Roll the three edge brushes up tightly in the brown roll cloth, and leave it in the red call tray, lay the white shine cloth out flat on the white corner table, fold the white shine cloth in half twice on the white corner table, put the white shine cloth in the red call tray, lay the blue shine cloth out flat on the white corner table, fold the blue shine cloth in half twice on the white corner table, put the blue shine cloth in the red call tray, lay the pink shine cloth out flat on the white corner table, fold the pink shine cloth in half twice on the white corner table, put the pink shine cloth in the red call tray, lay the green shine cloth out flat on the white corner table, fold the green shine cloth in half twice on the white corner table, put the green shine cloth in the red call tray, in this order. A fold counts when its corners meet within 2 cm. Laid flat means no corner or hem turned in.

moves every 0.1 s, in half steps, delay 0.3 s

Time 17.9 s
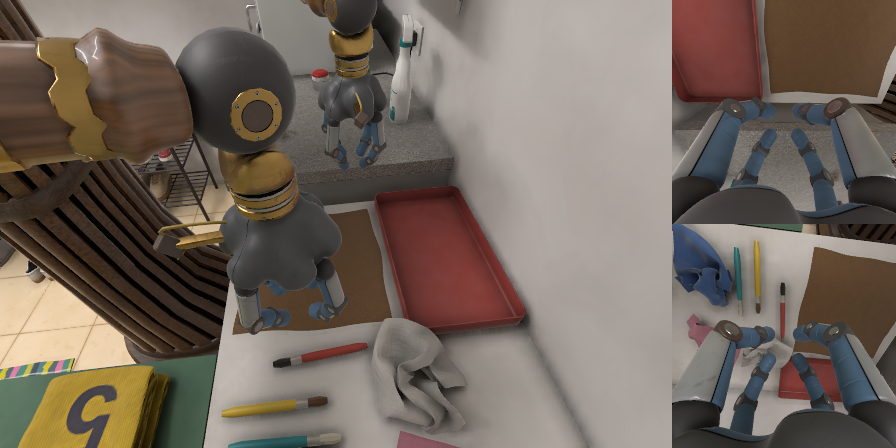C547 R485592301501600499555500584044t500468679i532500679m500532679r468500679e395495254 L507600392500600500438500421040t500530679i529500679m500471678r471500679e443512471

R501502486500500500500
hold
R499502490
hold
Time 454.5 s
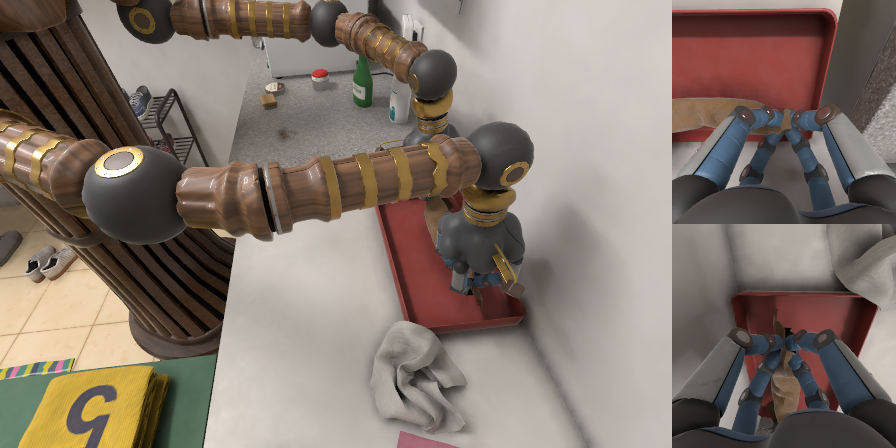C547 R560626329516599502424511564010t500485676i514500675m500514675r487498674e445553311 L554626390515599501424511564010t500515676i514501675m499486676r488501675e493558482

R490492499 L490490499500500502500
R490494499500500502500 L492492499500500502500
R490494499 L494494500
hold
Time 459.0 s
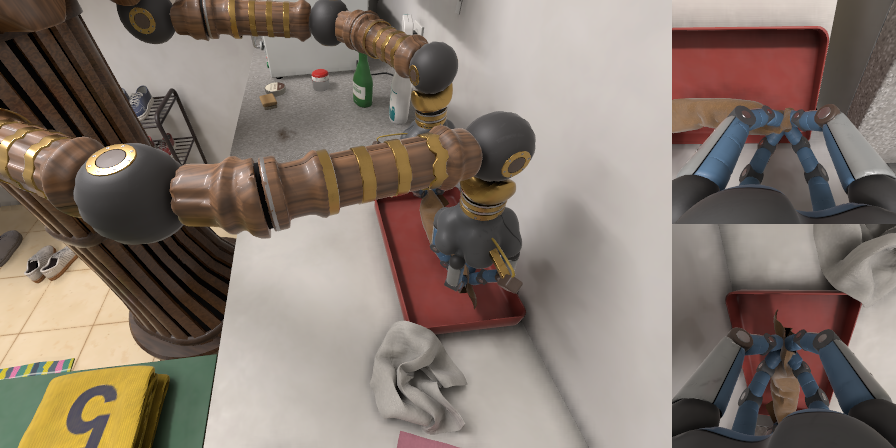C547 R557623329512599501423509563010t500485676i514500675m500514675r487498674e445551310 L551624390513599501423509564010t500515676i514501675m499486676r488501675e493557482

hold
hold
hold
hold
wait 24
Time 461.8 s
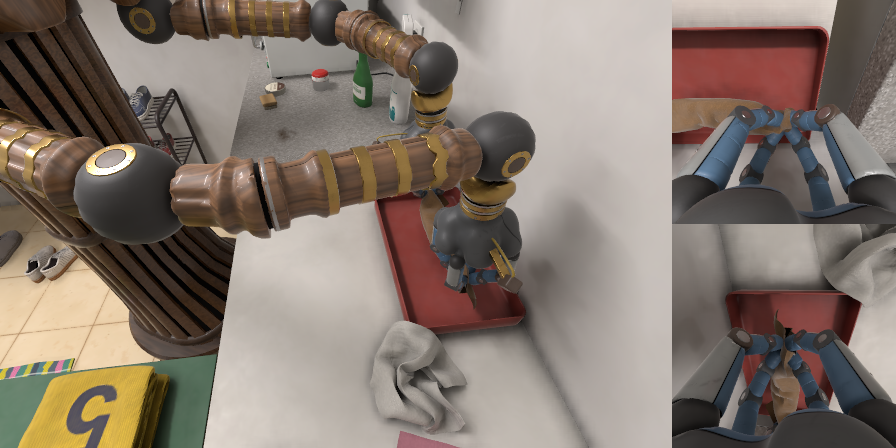C547 R557623329512599501423509563010t500485676i514500675m500514675r487498674e445551310 L551624390513599501423509564010t500515676i514501675m499486676r488501675e493557482

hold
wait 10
R490496499500502502500 L490496499498502502500
R482494497500502504500 L484496497498502504500
R476492498500500504500 L480494498500500504500
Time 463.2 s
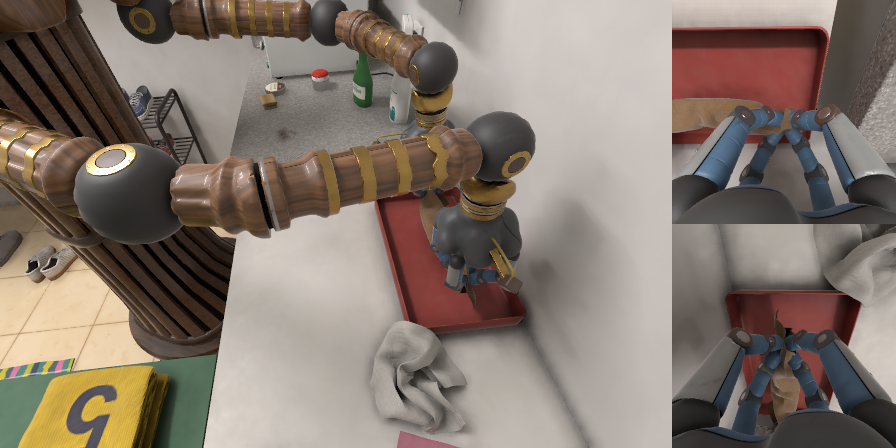C547 R557623329512599501423509563010t500485676i514500675m500514675r487498674e445551310 L551624390513599501423509564010t500515676i514501675m499486676r488501675e493557482

R472492496500500506500 L476492498500500506500e501498492
R468492497501500508500 L472492496499502508500e502496494
R466492497499502508500r505502498 L468492497499502508500
R464492497499502508500 L466492497500502506500
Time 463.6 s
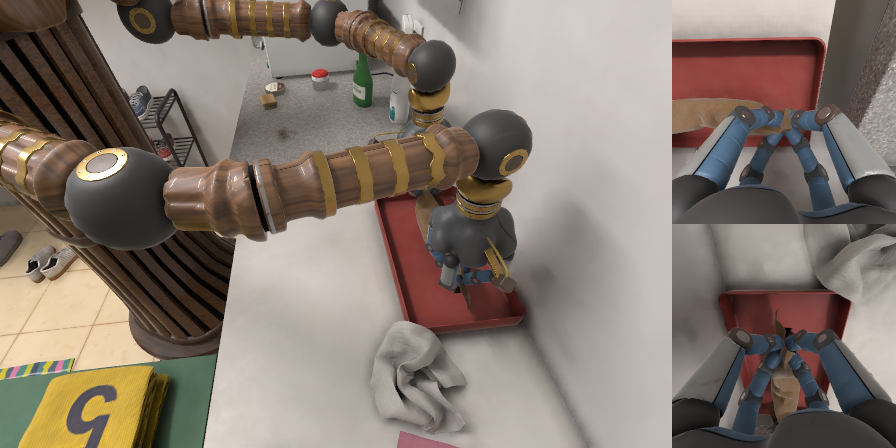C547 R553622328509600501423506564010t500485676i514500675m500514675r487498674e443551307 L547623390509600501424506564010t500515676i514501675m499486676r488501675e493557482

R462492497501502508500e491498489 L466492497500502506500
R459494495500502506500t500504498i493500496m500493496r506502496e491498483 L466492497499500508500
R460494497500502506500t500506497i490500495m500490495r509502495e489500483 L464494497498500506500
R459494495t500508496i487500493m500487493r512502493e490502481 L464496497500502504500
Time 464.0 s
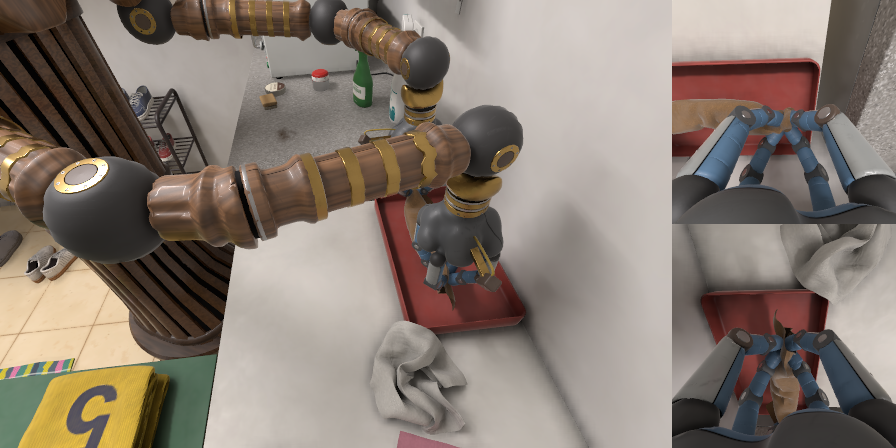C547 R545621327503600500424502565010t500485676i514500675m500514675r487498675e441550302 L540622389504600500424503565010t500515676i514501675m499486676r488501675e493557483

R459494495500502504500t500510495i484500491m500484491r514502492e484502477 L466496497500504504500
R459496495500504502500t500512493i482500488m500482488r517502489 L470496496500504502500
R457498495500506502500t500511494i483500490m500483490r514503491 L472498496500506500500
R454498496500510502500t500508495i486500492m500486492r511503493 L476498496500510500500
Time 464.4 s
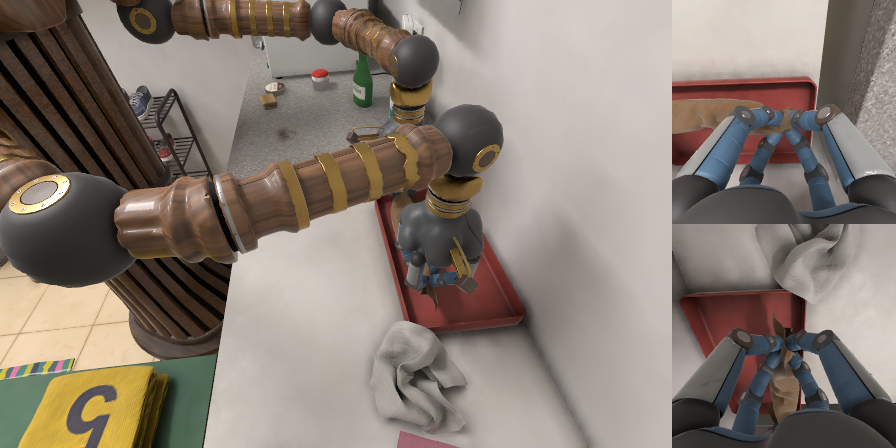C547 R537621326501600500425501566008t500486676i513500675m500514675r489497674e436550294 L533621388501600500425501566010t500515676i514501675m499486676r488501675e492558485

R449498494502512502500t500510494i484500490m500484490r513503492 L477500494500514502500
R445498492502516502500t500512493i481500488m500481488r516503490 L479500492500516502500
R443500493500518502500t500514491i479500486m500478486r518503488e467504465 L481498489500518500500
R441500493500520502500e465504465 L485498489500520500500
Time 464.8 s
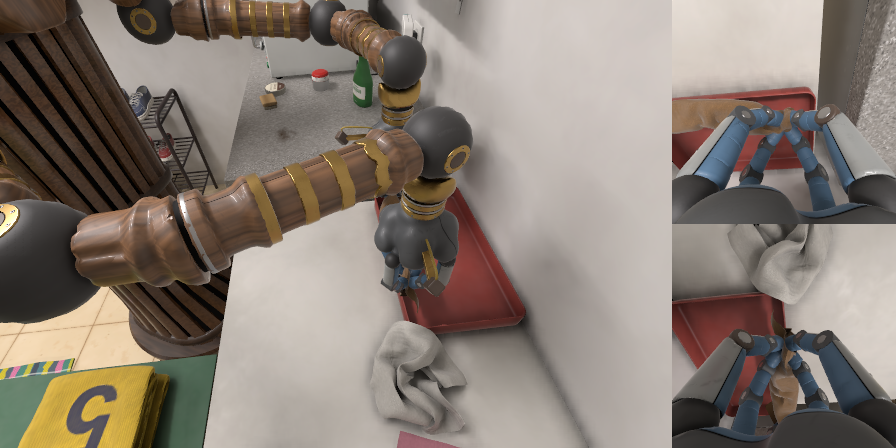C547 R527620325500600500430500571008t500486676i513500675m500514675r490497674e429551286 L527621387500600500430500572010t500515676i514501675m499486676r488501675e492558486

R439498493500522502500i479500486e463510465 L487498489500522500500
R437500495500522502500e467510468 L487500487500522500500
R438500497502524502500e465508469 L487500485500522500500t500494497i492500496m501509495r507499496
R440498497502524502500e466506471 L487498483500524500500t500495498i494500497m501507496r506499497
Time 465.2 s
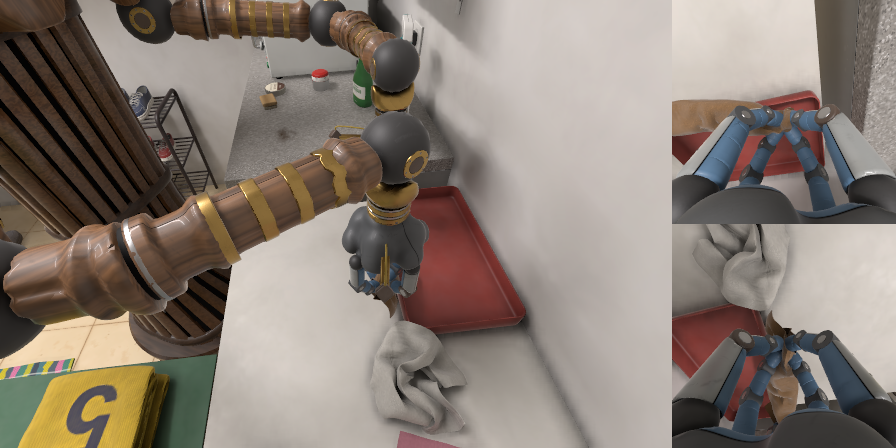C547 R514621323500600500442501581007t500487676i513500675m500513675r490497674e421552276 L524621385500600500442500581010t500515676i514500675m499486676r488501675e492558484

R442498497500522502500 L486498481500524500500
R440500497500522502500 L486500481500522500500i493500496m501508496
R440500497500524502500 L486500479498524500500
R438502497500526502500 L486500473498526500500
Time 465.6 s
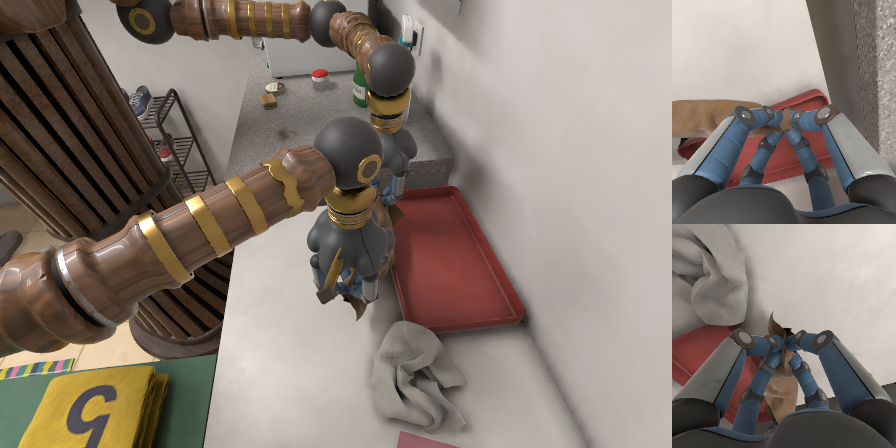C547 R501621322500600500457500590007t500487676i513500675m500513675r490497674e412553268 L522621381500600500458500591010t500515677i514500676m499486676r488501675e493558481

R436502497500528502500e460508475 L485500469500526500500t500494497i491500496m501510495r508499496e503494466
R434502497502530502500e458506475 L487502463500528498500t500495498i493500497m501508496r507499497e503492462
R432502497502530502500 L487502459500530498500t500493496i490500494m501511494r509499495
R434502499500530502500 L487502457500532500500t500494497i491500495m501510495
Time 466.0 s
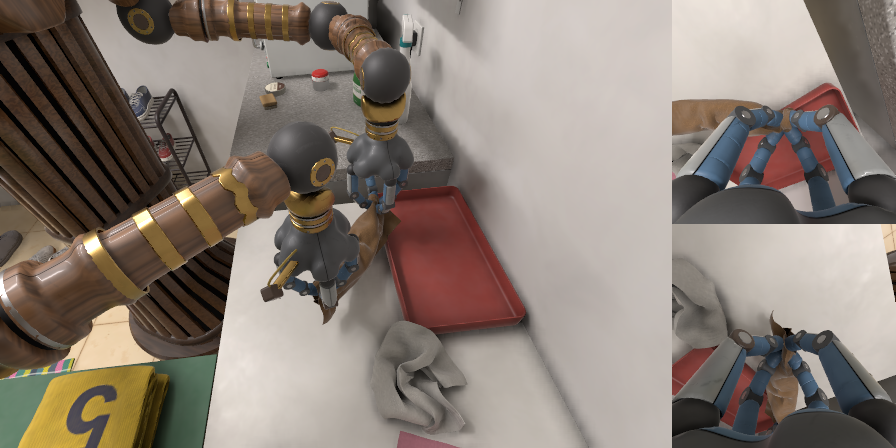C547 R488622321500600500476501597007t500487676i513500675m500513675r490497674e402555262 L519622374500600500476500597010t500515677i514500676m499486676r488501675e493557476

R436502501500532502500 L486502455498532500500t500492495i488500493m501513493r511500493
R438504501500532502500 L486502453498532500500t500490494i485500491m501516491r514499492
R442504503500530502500e465508485 L486502453500530498500t500488493i482500489m501519489r517499490
R446504504500530502500e471504488 L484504451500530498500t500486492i480500488m501521487r519499488
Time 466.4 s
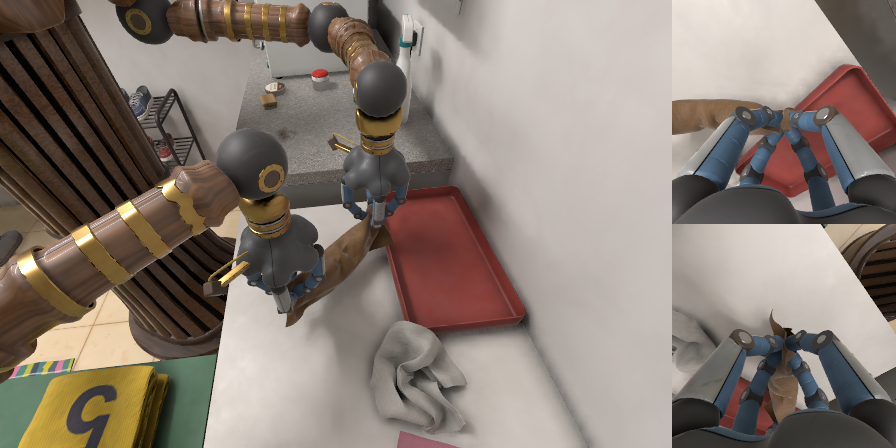C547 R473622321500600500500500600007t500487676i513500675m500513675r490497674e391557256 L516623364500600500500500600009t500515677i513500676m499486676r488501675e493557467

R450504504500530502500 L486504451498530500500t500484490i478500485m501523484r521499485
R456504506500528502500 L488504453498528500500e494494448
R462504505500526502500 L489504457498526498500i478500485
R466506507500524500500 L489504459498524498500r521499486
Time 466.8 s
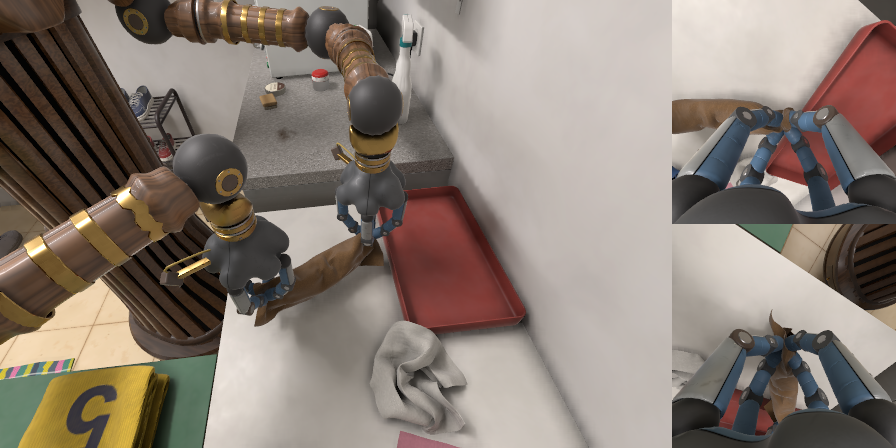C547 R461624321500600500523500597007t500487676i513500675m500513675r490497674e383559252 L514624353500600500523500597008t500514677i513500676m499486676r489501675e492557456

R472506506500524500500 L491506461500524500500t500486492i481500488m502520488r518499489
R478506506500522502500 L493506462500522498500t500492496i489500494m502512494r510499495
R481506508500520502500 L493506464498520498500t500494497i491500495m502510495r508499496
R483508507500520502500 L493508464498520500500i492500496m501509495r507499496
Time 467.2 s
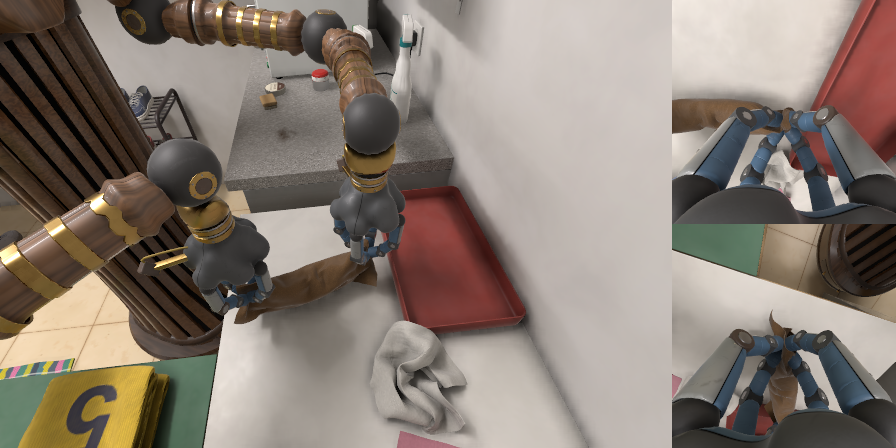C547 R454625322500600500542500591007t500487676i513500675m500513675r490497674e378562251 L512626343499600500542501591008t500514677i513500676m498487676r489501675e491556446

R485510507500520500500t500512493i481500488m500482488r516503490 L495508464498520500500r508499496
R486510505500518500500t500510494i483500490m500483490r514503491 L493508466500518498500t500493496i490500494m501511494r509499495
R488510505500516500500t500508495i486500492m500487492r510503493 L494510472500516498500t500494497i491500495m501510495r508499496
R492510505500512500500t500507496i488500493m500488493r509503495 L496510480498512498500e492500471
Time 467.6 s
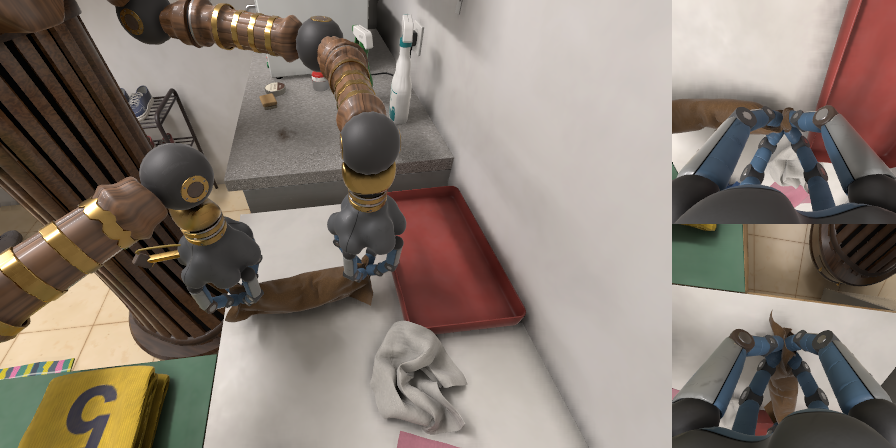C547 R450627323499600500556500583007t500487676i513500675m500513675r490497674e376564251 L511628334499600499556501583009t500515677i513500677m499486677r488501676e488557437

R496510504500506500500t500503498i493500496m500493496r504503498e498506500 L497510490498506500500
R498510506500502500500e502502502 L498508498t500492495i489500494m501512493r510499494
R497510508 L498510504t500493496i491500495m501510494r508499495
R497512510t500504498i492500496 L497512510500502498500
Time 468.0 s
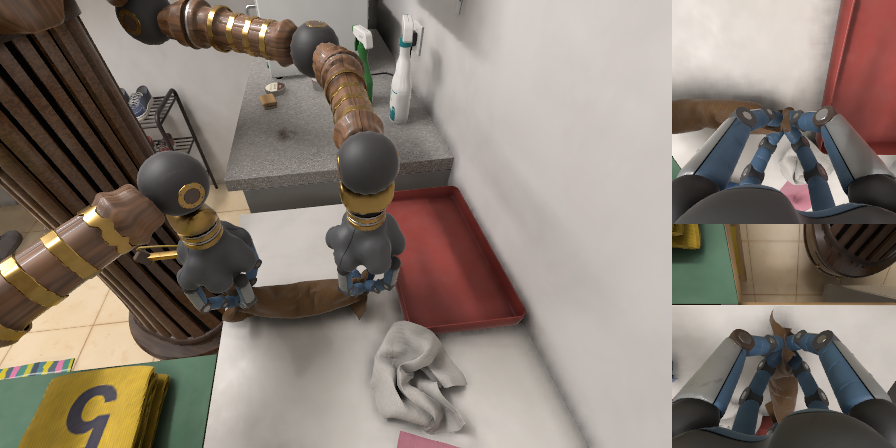C547 R449630323500600500563500578008t500486676i514500676m500514676r489497674e374566251 L510630329500600499563501578009t500515678i513500677m499486677r488501676e487557432

R499512512 L497512512
R497512514 L497514514
R497512516 L497514518
R497512516 L497512518
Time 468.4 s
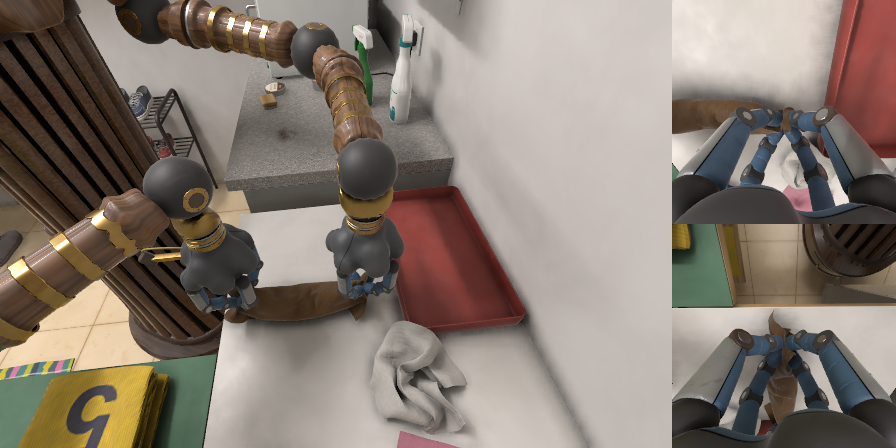C547 R448633325499600500563500577009t500486676i514500676m500514676r489497675e375568251 L510633330500600499564500577009t500514677i513500677m499486677r488501676e487559433

R497512516 L497510516
R497510516 L497510516
R497508516 L497508514
R497506512 L497506512
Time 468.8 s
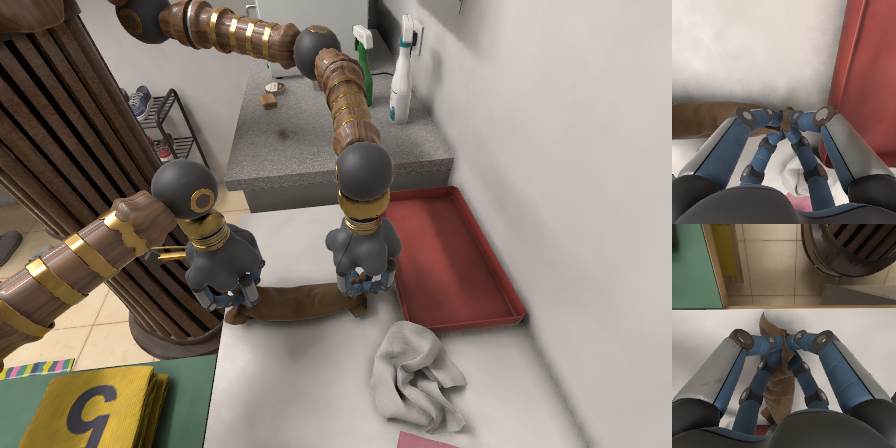C547 R448636328499600500563500577009t500486676i514500676m500514676r489497675e377570252 L510637333500600499564500577009t500514677i513500677m499486677r488501676e488561437

R499504508 L497504510
R498502506
hold
hold
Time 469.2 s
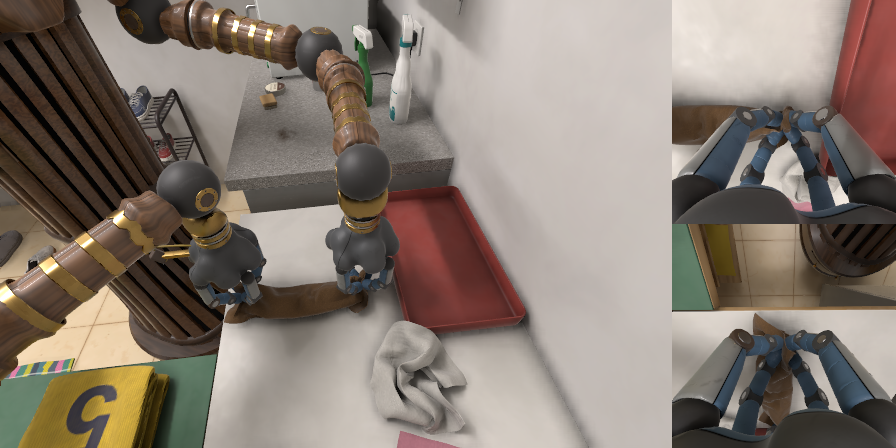C547 R448638330499600500563500577009t500486676i514500676m500514676r489497675e378571253 L509638336500600499564501577009t500514677i513500677m499486677r488501676e488562439

hold
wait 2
R502498504 L500498504
hold
hold
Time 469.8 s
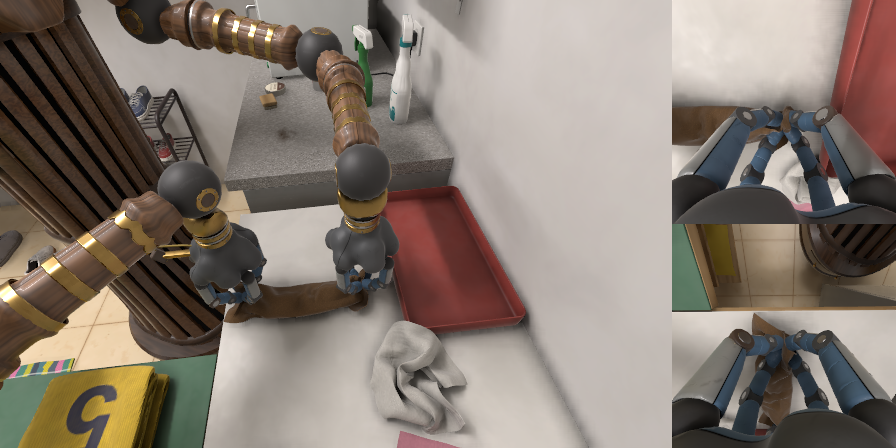C547 R448638330499600500563500577009t500486676i514500676m500514676r489497675e378572253 L509639336500600499564500577009t500514677i513500677m499486677r488501676e488562439

hold
hold
hold
hold
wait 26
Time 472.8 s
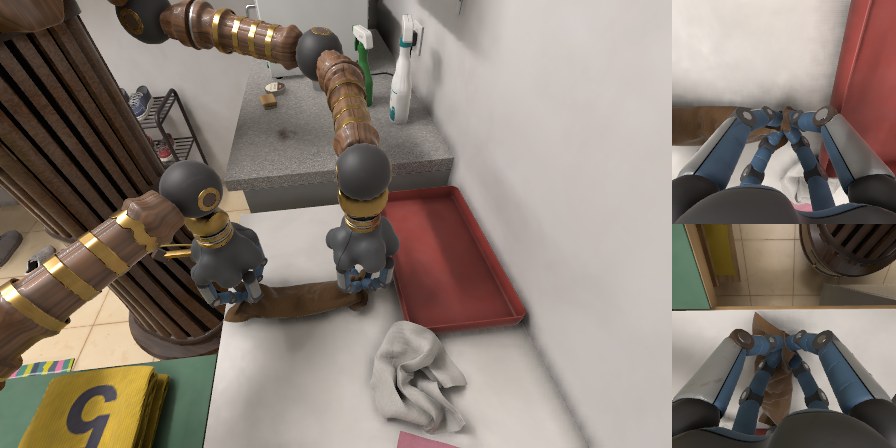C547 R448638330499600500563500577009t500486676i514500676m500514676r489497675e379572253 L510639336500600499564500577009t500514677i513500677m499486677r488501676e488562439

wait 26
R498502502 L498502504
R498506502 L498506504
R498510502 L498508502
R498510502 L500510502
R500510502 L500512502
R500512502 L498510502
R498510504 L498508502
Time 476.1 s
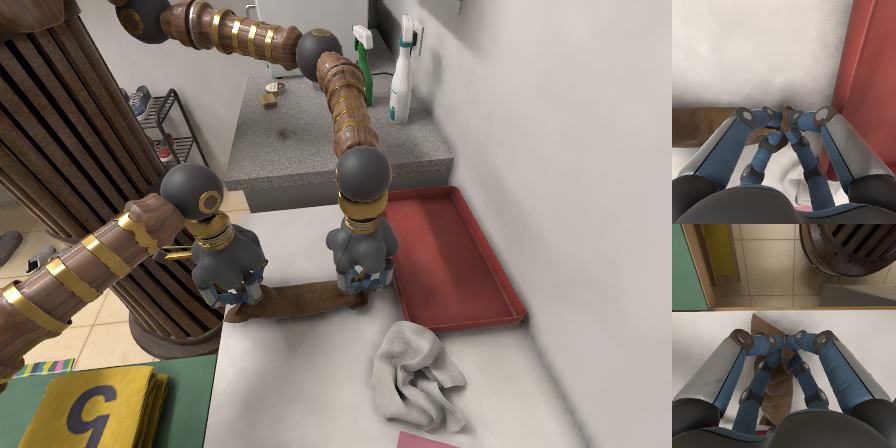C547 R448640330499600500563500577009t500486676i514500676m500514676r489497675e378573254 L509640336500600499564501577009t500514677i513500677m499486677r488501676e488564439

R498506502m500493496 L498506502t500494497i492500496m502509495r507499496
R498502502t500504498i493500497m500493497r504503498 Lt500495497m502508496
Rt500503498i494500497m500494497 Li493500496r506499497
R496500502t500501500i497500499m500496499r501503500 L498502502t500497498i496500497m501505497r503499498
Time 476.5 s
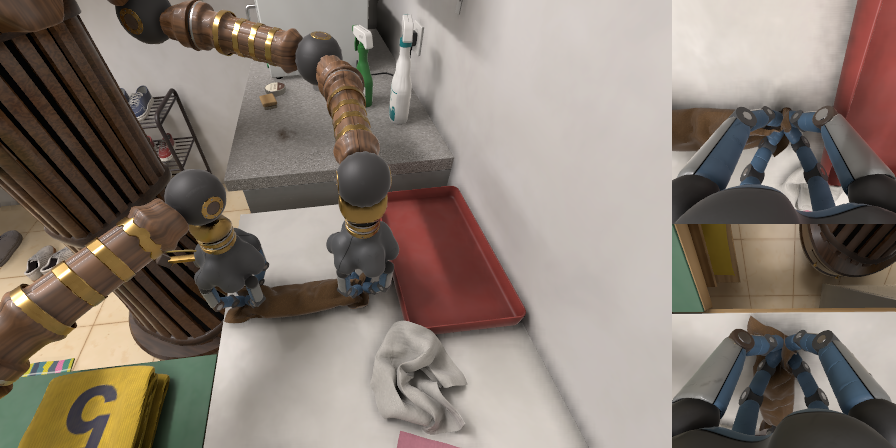C547 R448643330500600500563500577009t500486676i514500676m500514676r489497675e378574254 L510642336500600499564500577009t500514677i513500676m498486677r488501676e488565439

R494500500t500496501i503500501m501503501r494503502 L500502502t500502500i502500500m501499500r497499501
R494500500t500493502i508500502m501507502r490502503 L502502502t500507501i508500502m501493501r490499502
R494500502t500493502i508500502m501507502r490502503 L502500504t500506502i507500503m502494502r491499503
R494498502t500490502i509500502m500509502r487501504 L502500504t500508501i512500503m501489502r488499502
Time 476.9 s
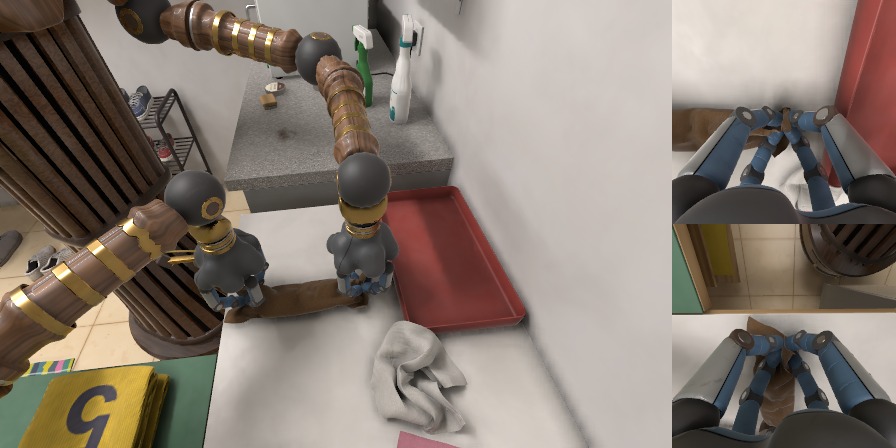C547 R448643330500600500563500577011t500485677i514500676m500515677r487498675e377574254 L510642336500600499564500577011t500515677i514500676m499485677r487501676e488565439

R494498502t500492502i505500501m500504501r489502504 L504500504t500504501i510500503m501491502r495500501
R494500502t500490501i506500500m500506500r485501503 Lt500506500i514500502m501487502r493500500
R494500502t500498500m500503500 L502500502t500503500i509500501m501491501r498500500
R494500500t500497499i506500500m500506500r484500502 L504500502t500506500i512500501m500488501r494500500
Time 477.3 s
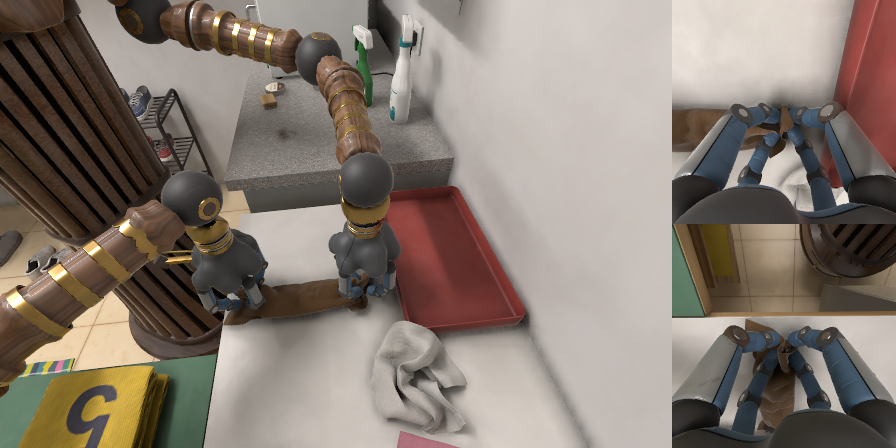C547 R447642330500600500563500577030t500474679i523500679m500524679r478500678e377574253 L511643336500600499564501577027t500524679i523500678m500477678r476500679e488565439

R494502500t500499500r487500503 Lt500503500i501500500m500491501r497500500
R494502502t500495500i506500501m500506500r486500502 L502498502t500506500i502500499m500489501r493500500
R494500502t500497500 L502500502m500492501r496500500
R496502500t500494500i506500500m500506500r486499502 L504500502t500506500i504500499m499490500r493500500
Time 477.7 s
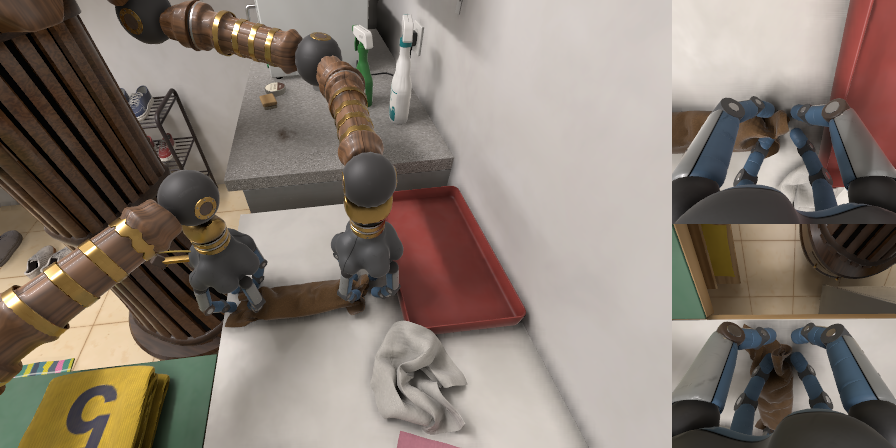C547 R446643330500600500563500578040t500470679i529500678m500529679r468501678e376574253 L512643336500600499564501577043t500529679i534500679m501467678r471500679e488565439

R496502500t500497500i504500500m500503500r490499502 L504498502i502500500m499494501r496500500
R494502500t500494500i506500500m500506500r488499502 L502498504t500506500i505500500m499491501r494500500
R494502500t500497500m500504500e500496498 L502500504t500504500m500494501
R494502500t500494500i506500500m500506500r488499502 L504500502t500506500i506500500m500493500r494500500e498496496
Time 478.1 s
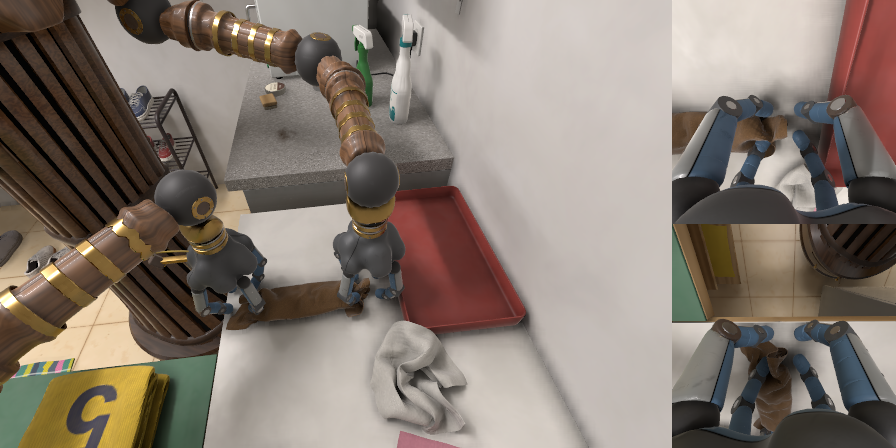C547 R445642330500600500563500578051t500464679i535500679m500535679r460501678e375574253 L513643336500600499564501577057t500535679i536500678m500459678r465500678e488565438

R494502500t500497500i504500500r491499502 L504498502t500503500
R494502500t500494500i506500500m500506500r489499502 L504498502t500505500i506500500m499493500r494500500
R494502500t500497500i504500500m500504500r492498502 L502500504m500495500
R494502500t500494500i506500500m500506500r490498502 L504498504t500506500i506500501m500494501r492500501
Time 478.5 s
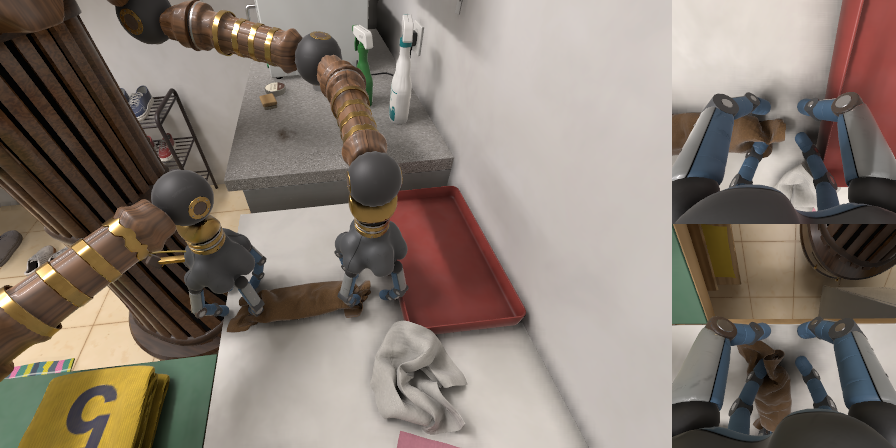C547 R444642330500600500563500578062t500459679i541500679m500541679r453501678e374573253 L514643337500600499564501577069t500541679i541500678m500453679r459500678e488564438

L504498504t500504500i504500500r493501500
R496502502t500497500r494498501 Lm500497501r493501500
Li501500500m500499501r493502501
R500498500r498498501 L502496502m500500501r493502501
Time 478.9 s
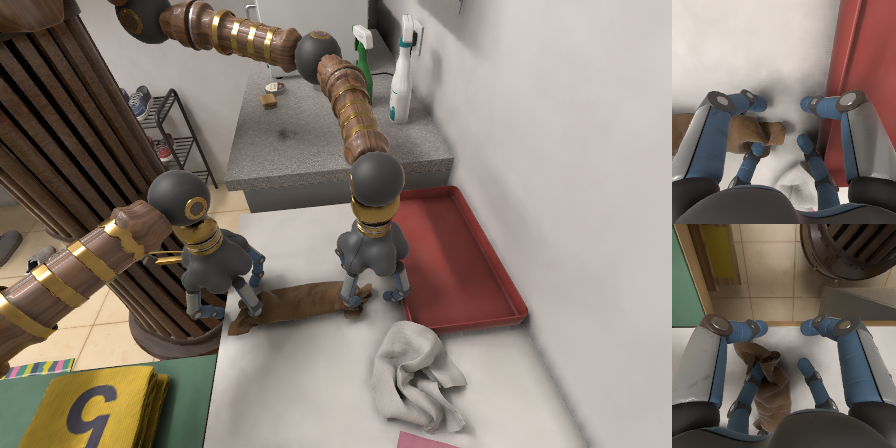C547 R443642330500600500563500578074t500453679i547500679m500547679r448500679e374573252 L514643337500600499564501577080t500547679i547500679m500448679r455499678e488564438

R500494500498502502500r499498501 L502492502498498500500m500501500r493503501
R500488500496502500500r501499501 L502484502496498500500m500502500r493503501
R500480500496500500500r503500500 L500478502496498500500m500504499
R500472500494500500500r505501499 L500472502496498500500r495504501
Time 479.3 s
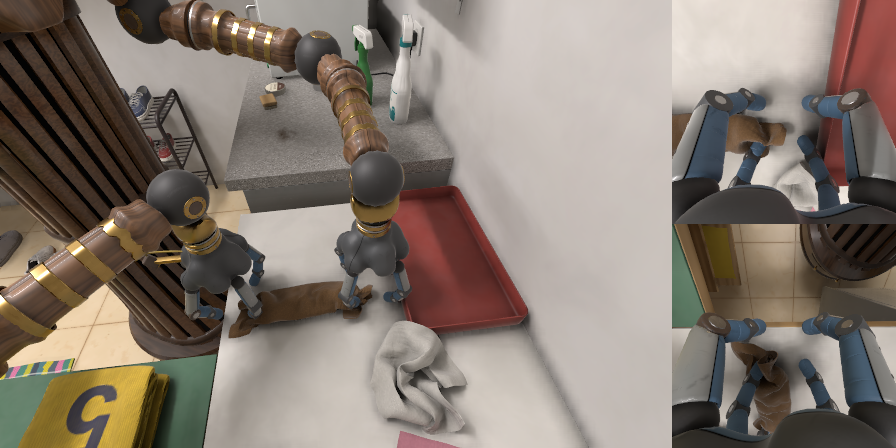C547 R443642330500600500564500577076t500452679i548500679m500548679r445499680e374573252 L514642336500600498564501577081t500548679i548500679m500448680r453498678e488564439

R500470502494500498500r505501499 L498468502494498500500m500503500
R502470500494500498500r504501499 L496468500494498500500r502500500
R502470500492500499500 L496470500494500498500m500501500r504498500
R500472500 L496472500494500498500r505498500e504488506
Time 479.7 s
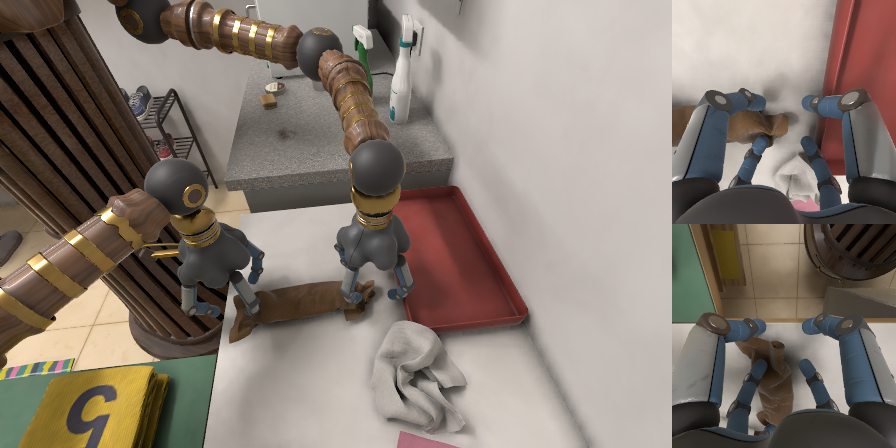C547 R443637329500600496564503577076t500452679i548500679m500548679r450499679e377569252 L515637336500600495563504577077t500548679i548500679m500451679r447502679e489562441

R500476500494500500500 L498474502494500500500
R500480500 L498478500496500500500
R500484502496500500500 L498484500
L496492502498500500500
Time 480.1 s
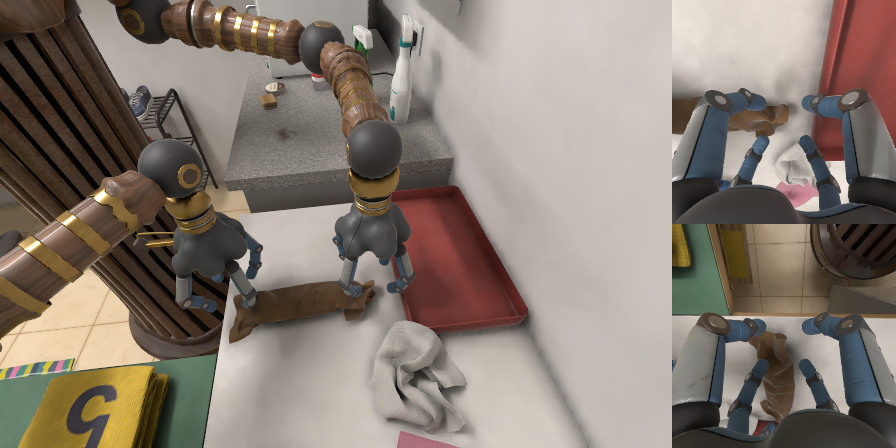C547 R443631328501600491564506577076t500452679i548500679m500548679r452500679e380565252 L514631336501600491563507577076t500548679i548500679m500452679r452500679e490560444

hold
hold
hold
R500500496t500506500i494500500m500495500r506500500 L496500496502500500500t500495500i494500500m500506500r506500500
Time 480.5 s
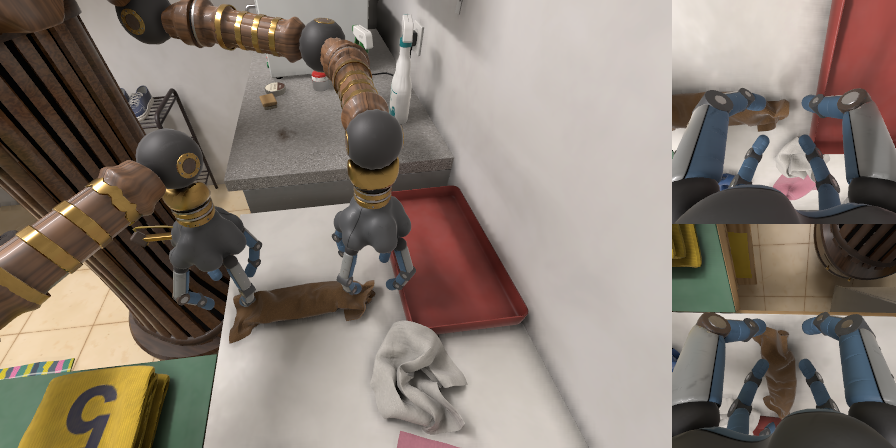C547 R443629328501599489564508577076t500452679i548500679m500548679r452500679e381563253 L514629335501599489563508577076t500548679i548500679m500452679r452500679e490559445

R501502490502500500500t500511500i488500500m500489500r511500500 L493502489t500489500i489500500m500511500r512500500
R503502484504500500500t500512500i488500500m500488500r512500500 L491502483502500500500t500488500i488500500m500512500r513500500
R502504480504500500500t500512500i487500500m500488500r512500500 L490504481504500500500t500488500i488500500m500512500r513500500
R504504478504500500500t500502499i496500499m500497499r504500499 L488504477506500500500t500497499i495500498m500505498r505500498
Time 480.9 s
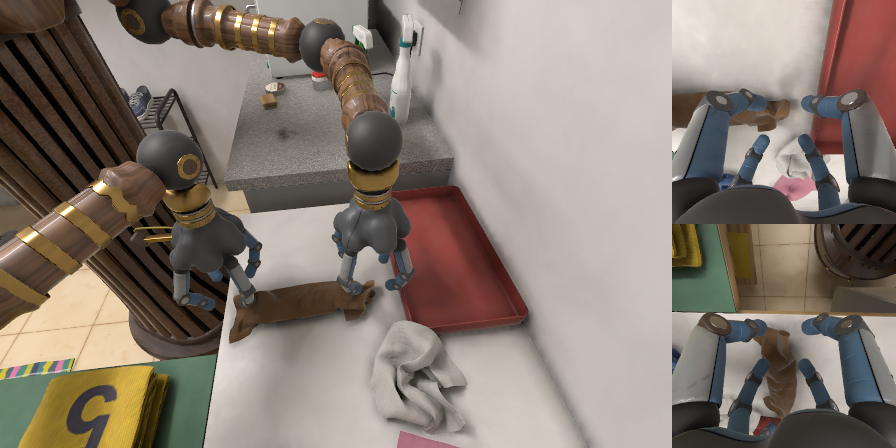C547 R444629327501599490564507577066t500458679i543500679m500544679r456500679e380564252 L513629334501600490563507577066t500543679i543500679m500457679r457500679e490559443

R506504475506498500500t500508497i487500495m500488495r513500495 L488504475506500500500t500491497i486500495m500514495r514500494
R506504473506498500500t500503500i497500500m500496500r504500500 L486504475504500500500t500497500i496500500m500504500r503500500
R506506473504500500500t500505499i493500498m500494498r507500498e475504494 L486506475504500500500t500495499i493500498m500507498r508500498
R504506476504500500500t500509496i486500493m500487494r514500494e480500496 L488508475504500500500t500502502i504500503m500496503r496500503
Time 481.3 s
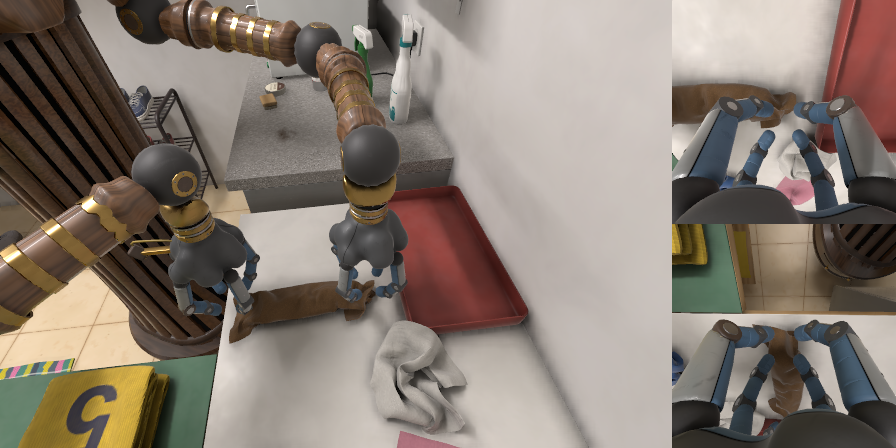C547 R445631322501600494563504577046t500467678i532500678m500533677r467500678e373565250 L511631329500600494563504577044t500532678i531500677m500469677r470500677e487559435

R504506478504500500500t500498501i502500501m500502501r498500501 L488508475504500500500t500498499i497500499m500503499r503500499
R504508478504500500500t500503499i496500499m500496499r504500499 L488506479504500500500t500492496i489500495m500511495r510500495e483494457
R503508482504500500500t500495503i509500505m500508505r491500505 L489506483504500500500t500500501i501500501m500498501r497500501
R503508488t500501500i499500500m500500501r501500500 L491506489
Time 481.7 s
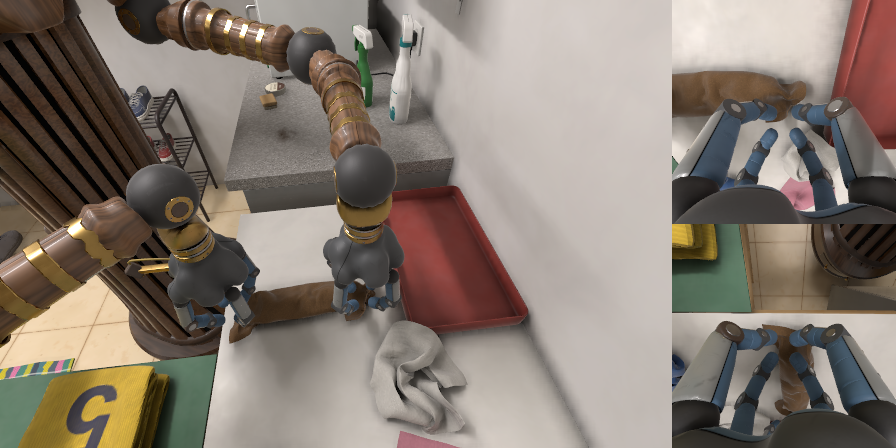C547 R446632316500600498563501578027t500475675i520500674m500522674r479500674e368566249 L509633323500600498563502578038t500529678i528500678m500472678r473500678e484559426

R502508494t500497502i506500503m500505503r495500503 L496508494i508500504m500492504
R500510498500500500500 L496510498500500500500
R500512500 L496512500t500501500
R498514500 L498516502
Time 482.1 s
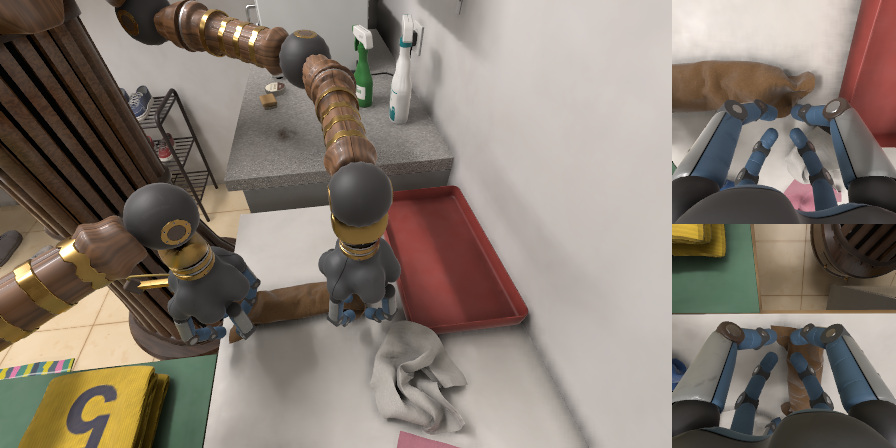C547 R447635312500600500563500578035t500472678i526500677m500527678r474500677e365567249 L507635319500600500563500578038t500529679i528500678m500471678r471500678e482559421

R498516502 L498516502
R498516502 L498516502
R500516502 L498516502
R500516502 L498516502
